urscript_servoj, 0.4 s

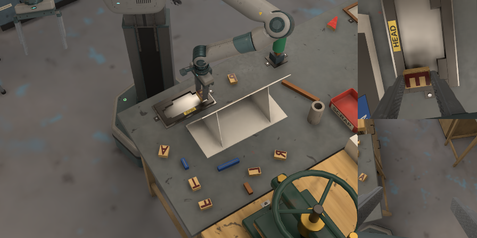R joints -9 129 34 135 -75 56 -124, 489 -278 1400, 52 9 -85, 17 -98 0, 128. L joints 79 56 -127 137 -131 66 -147, 341 279 912, 0 0 -100, -86 -51 0, 49. Torso joints 882. Base. Camera 1621 287 2682, -54 -5 -84, -2 100 -5
servoj([-0.1495, 2.2527, 0.5948, 2.3575, -1.3023, 0.9794, -2.1616]) # right
rq_move(0) # right
servoj([1.3800, 0.9763, -2.2097, 2.3878, -2.2792, 1.1455, -2.5652]) # left
rq_move(158) # left
set_torso([0.882])
set_base([0.000, 0.000, 0.0000])

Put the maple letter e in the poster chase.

servoj([1.3676, 0.9776, -2.2115, 2.3878, -2.2993, 1.1436, -2.5582]) # left
rq_move(177) # left
set_base([0.000, 0.000, -0.0006])
